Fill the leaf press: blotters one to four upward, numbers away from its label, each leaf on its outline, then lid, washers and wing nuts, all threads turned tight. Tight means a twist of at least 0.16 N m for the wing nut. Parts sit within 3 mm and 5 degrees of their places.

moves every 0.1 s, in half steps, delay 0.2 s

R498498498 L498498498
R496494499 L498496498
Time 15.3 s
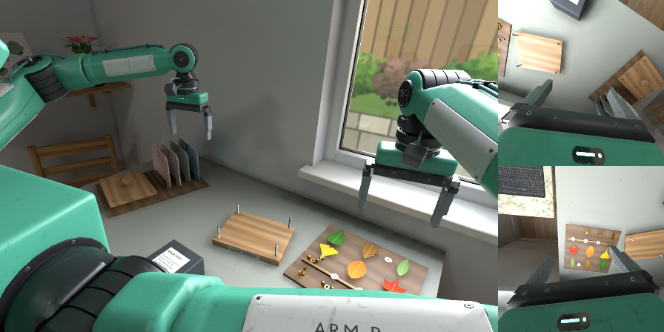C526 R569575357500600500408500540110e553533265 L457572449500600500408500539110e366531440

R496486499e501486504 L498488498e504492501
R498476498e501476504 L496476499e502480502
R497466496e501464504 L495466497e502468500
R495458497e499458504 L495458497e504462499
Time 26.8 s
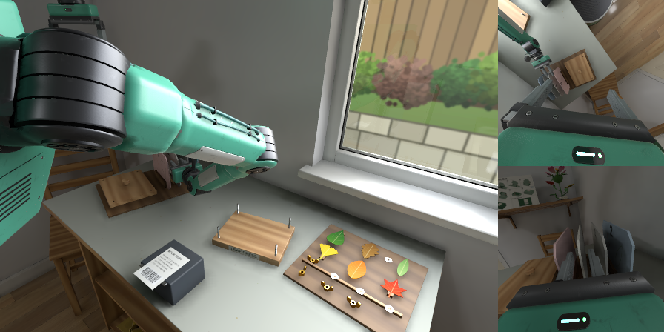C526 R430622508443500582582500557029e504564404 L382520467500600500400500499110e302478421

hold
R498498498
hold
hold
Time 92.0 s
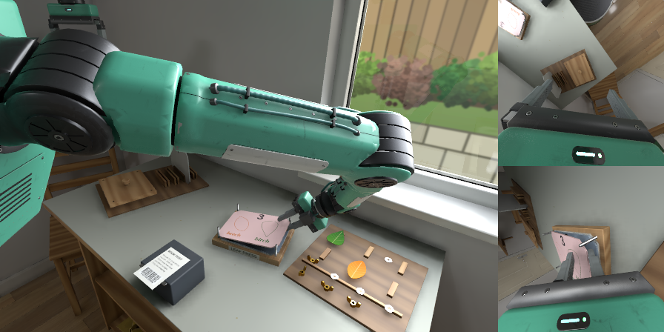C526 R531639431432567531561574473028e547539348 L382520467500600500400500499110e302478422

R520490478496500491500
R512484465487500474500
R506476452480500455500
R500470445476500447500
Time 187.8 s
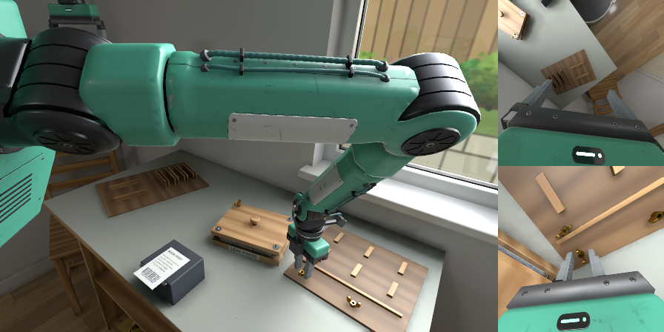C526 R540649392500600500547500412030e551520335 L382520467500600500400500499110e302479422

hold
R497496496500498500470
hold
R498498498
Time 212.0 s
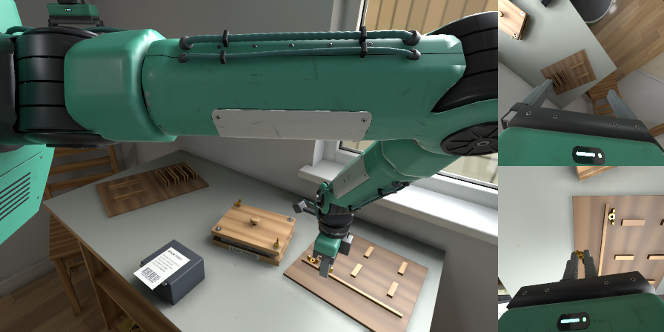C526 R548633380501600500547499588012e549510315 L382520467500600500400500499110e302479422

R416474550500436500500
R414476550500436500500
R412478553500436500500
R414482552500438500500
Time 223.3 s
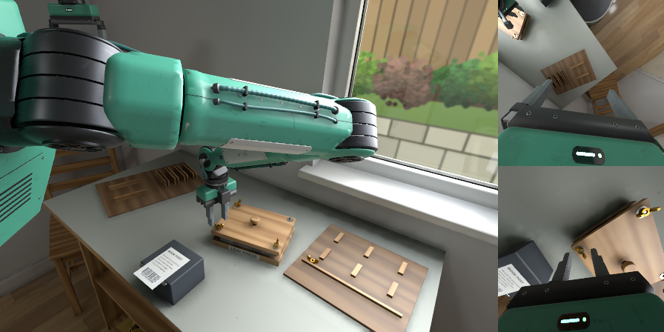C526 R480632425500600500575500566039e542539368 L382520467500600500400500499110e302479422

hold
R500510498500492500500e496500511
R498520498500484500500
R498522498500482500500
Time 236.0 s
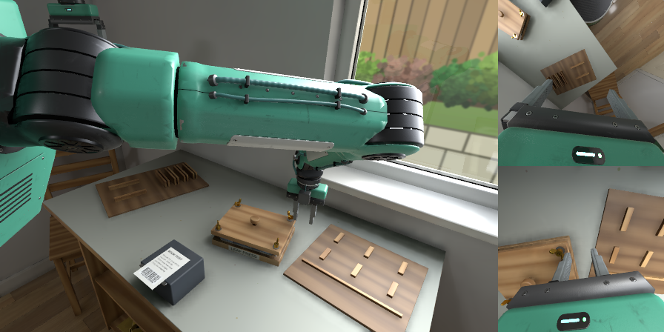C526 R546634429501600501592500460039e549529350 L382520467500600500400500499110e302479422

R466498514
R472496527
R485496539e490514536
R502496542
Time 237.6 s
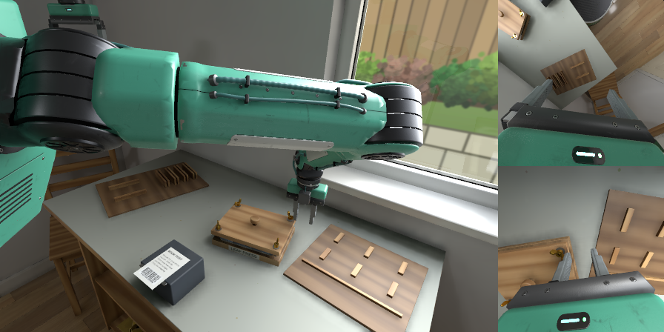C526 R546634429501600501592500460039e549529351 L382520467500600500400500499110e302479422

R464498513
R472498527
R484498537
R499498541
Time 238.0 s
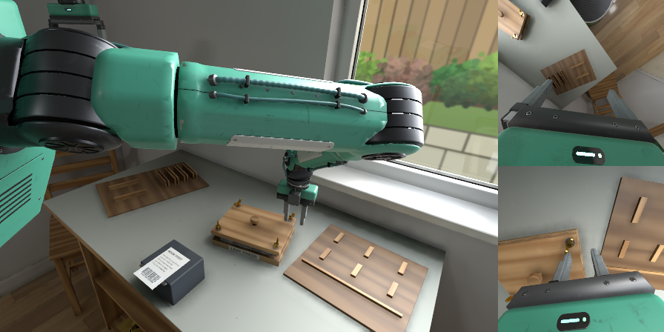C526 R538634430501600501592500460039e549529350 L382520467500600500400500499110e302479422

R513498540
R526496532
R534496518500500500500
R537496501
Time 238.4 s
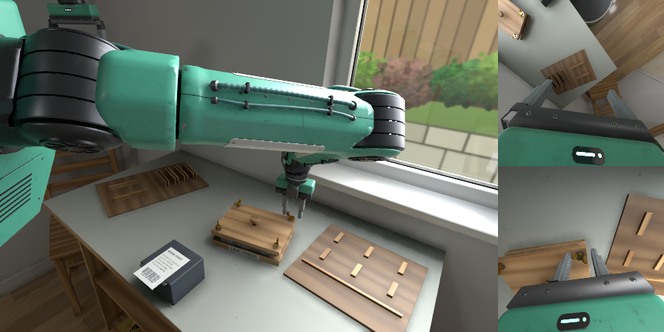C526 R540634439500600500592500460039e547533357 L382520467500600500400500499110e302479422

R534498484
R525498469
R513498459
R498498456
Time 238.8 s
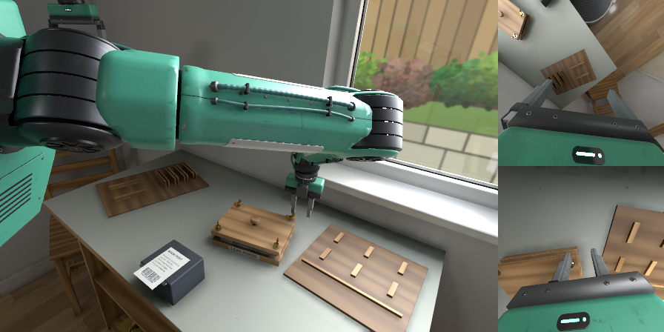C526 R547634438500600500592500460039e547533357 L382520467500600500400500499110e302479422

R482498457
R470498461
R463496474
R460498495
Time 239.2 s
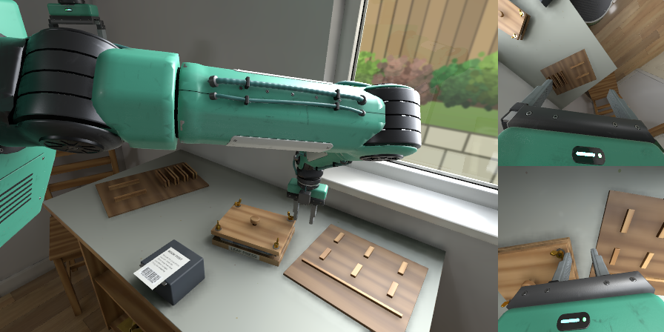C526 R546635429500600501592500460039e548530351 L382520467500600500400500499110e302479422

R461498511
R470498526
R480498536e490514536
R497496541
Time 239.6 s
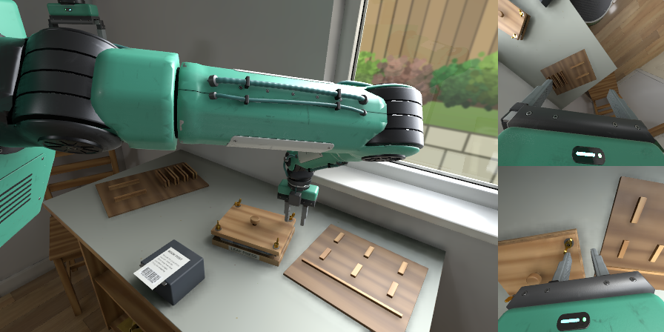C526 R538635429500600500592500460039e549530350 L382520467500600500400500499110e302479422

R512496543
R525498534
R532498521
R537496503
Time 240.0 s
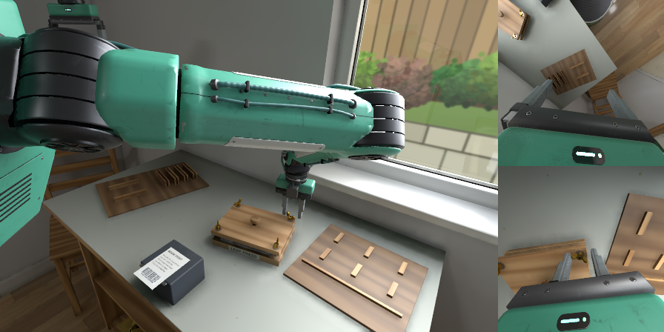C526 R539635438500600500592500460039e547533357 L382520467500600500400500499110e302479422

R536498485
R527498471
R515498461
R498498458
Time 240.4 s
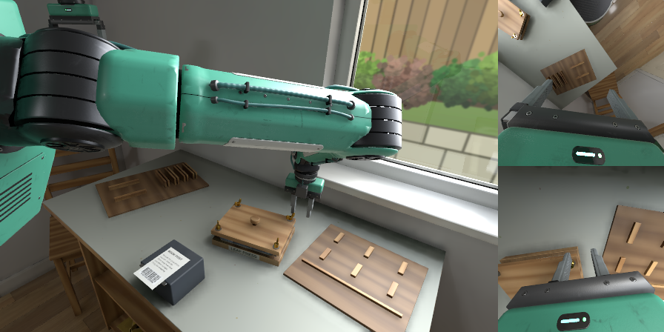C526 R547635438500600500592500460039e546533358 L382520467500600500400500499110e302479422

R481498461
R480490469
R489476486
R492474503
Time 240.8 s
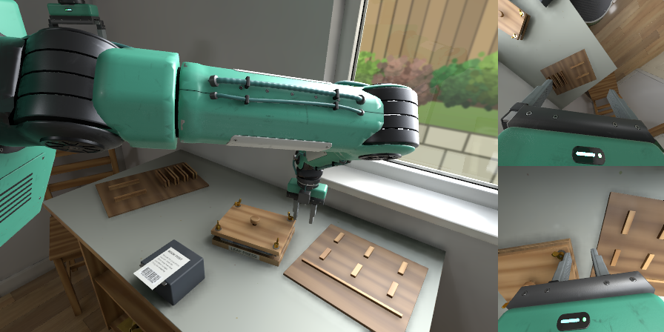C526 R546635431500600501592500460039e548530352 L382520467500600500400500499110e302479422

R484486513
R469496520
R454500529
R458500526
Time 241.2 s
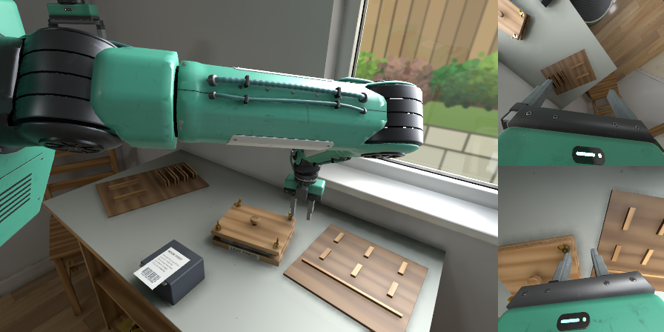C526 R544631432500600500592500460039e549529351 L382520467500600500400500499110e302479422

R478498512
hold
hold
hold
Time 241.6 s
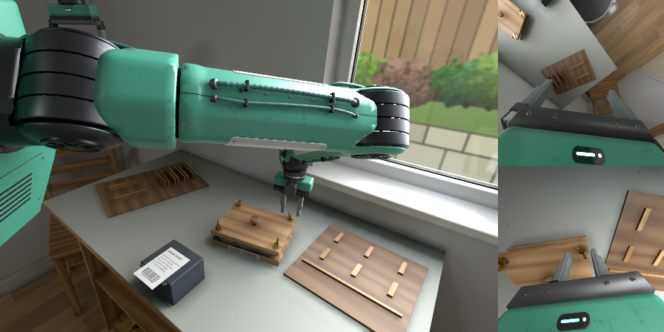C526 R537632436500600500592500460039e547531355 L382520467500600499400500499110e302479422

R498498498
hold
hold
R498508498500492500500
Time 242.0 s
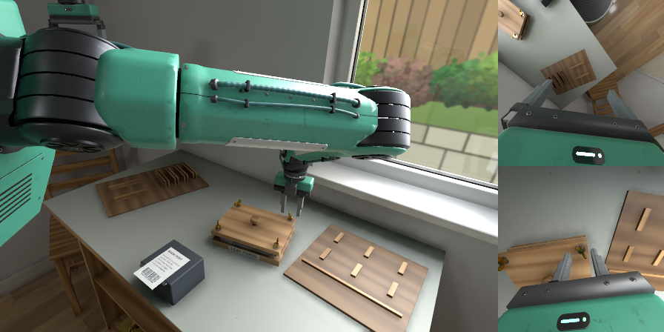C526 R537632436500600500592500460039e547531355 L382520467500600500400500499110e302479422

R497518496500486500500
R497522496500484500500
R498520498500484500473
R498512498
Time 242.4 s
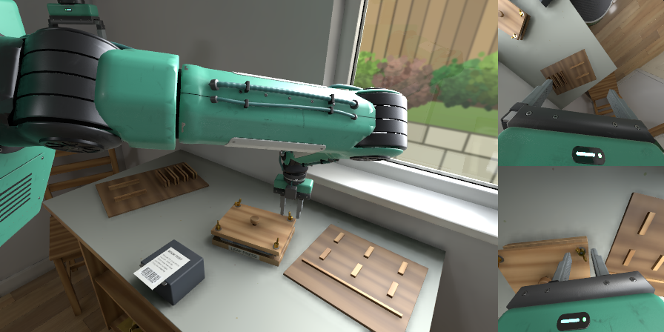C526 R537635436500600500594500466039e547532356 L382520467500600500400500499110e302479422

hold
hold
R498498498502508500497
R498498498500548500500
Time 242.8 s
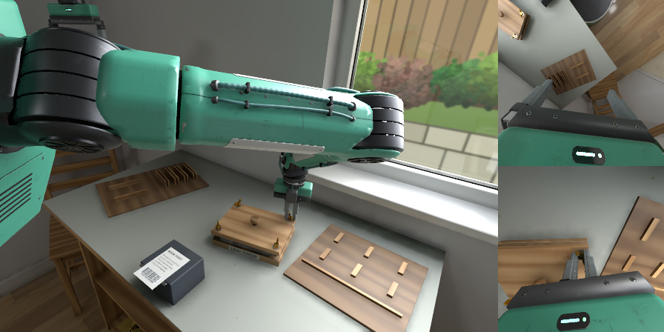C526 R537637436500600500596500472013e547534357 L382520467500600500400500499110e302479422

R498498498500592500496
R498498498500612500509e499498504
R496498499500614500500
R496498499500614500500
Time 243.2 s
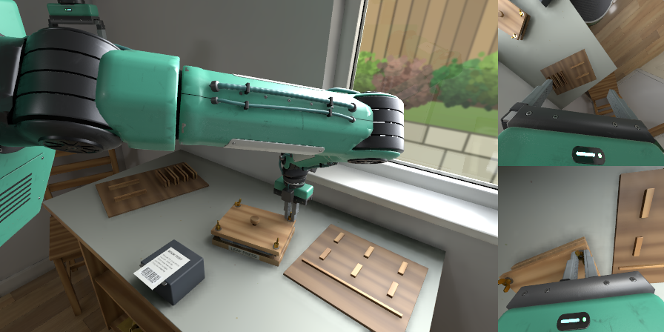C526 R537637436500600501573500432013e547534357 L382520467500600500400500499110e302479422

R496498499500608500500
R496498499500568500500
R496496499500524500500
R498496498500506502505
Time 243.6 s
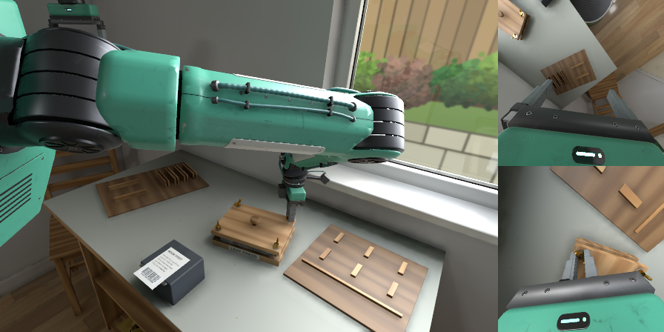C526 R537637436500600500502500400015e547534357 L382520467500600500400500499110e302479422

hold
R498496498500504500500
hold
hold
R496496499500504500515
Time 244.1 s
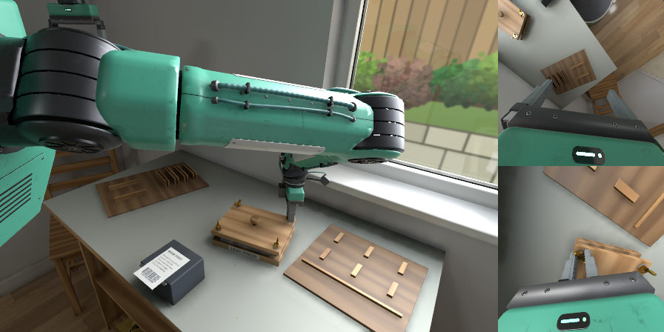C526 R537637436500600501499501400016e547534357 L382520467500600500400500499110e302479422

hold
hold
R500498498
hold
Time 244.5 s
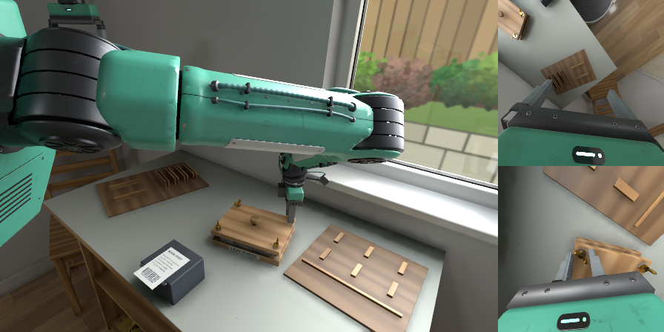C526 R537637436500600500498500400031e547534357 L382520467500600500400500499110e302479422

hold
hold
hold
R498472498
R495444495500500500511
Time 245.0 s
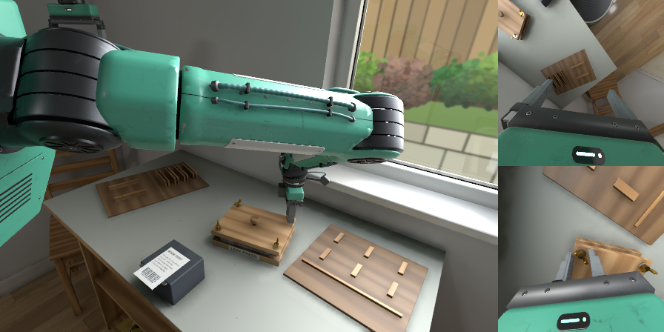C526 R537637436500600500497500400031e547534357 L382520467500600500400500499110e302479422

R483424485
R466416472500500500513
R454418460
R445426453500500500505
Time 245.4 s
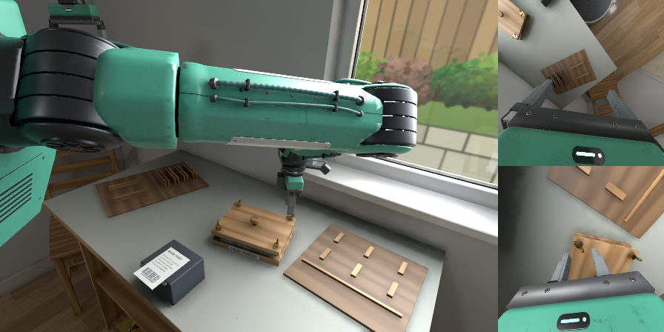C526 R535625434500600500497500400052e548530353 L382520467500600500400500499110e302479422

R438434448
R438442448
R447456455
R459472467
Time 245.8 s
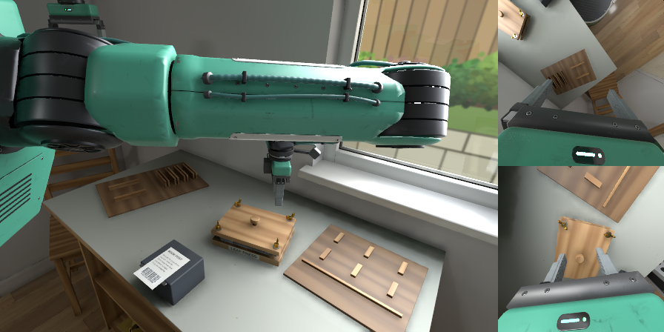C526 R522609425501600501497501400060e550522343 L382520467500600500400500499110e302479422

R478486482
R491496494
hold
hold
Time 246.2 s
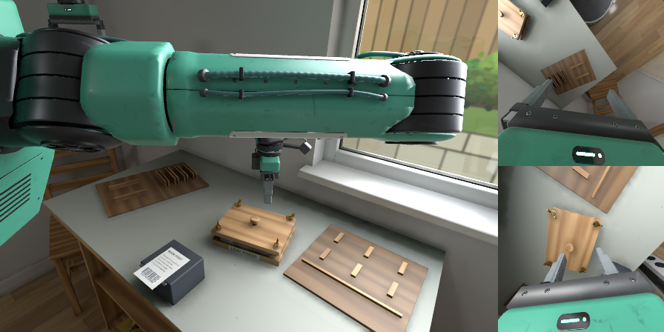C526 R516604419500600501497501400060e551519338 L382520467500600500400500499110e302479422

hold
hold
hold
hold
hold
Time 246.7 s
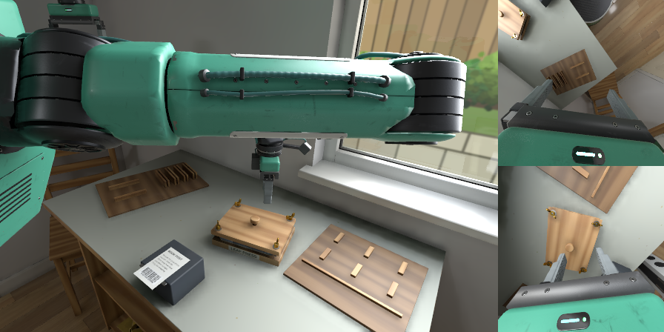C526 R515605419500600500497500400060e551519338 L382520467500600500400500499110e302479422

hold
hold
hold
hold
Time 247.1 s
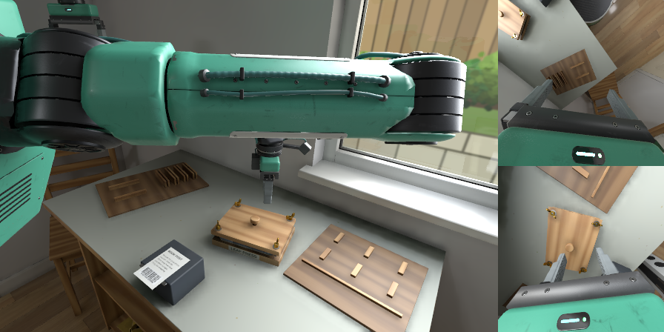C526 R515605419500600500497500400060e551519338 L382520467500600500400500499110e302479422

hold
hold
hold
hold
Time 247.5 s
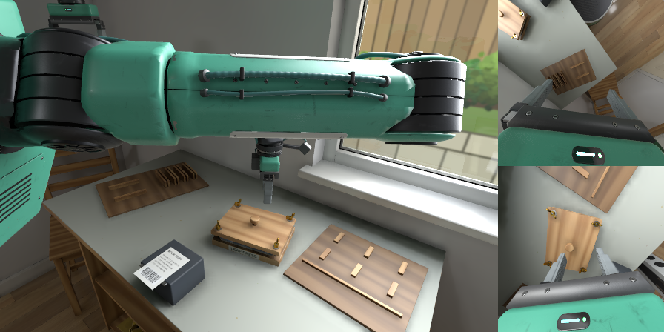C526 R515605419500600500497500400060e551519338 L382520467500600500400500499110e302479422

done
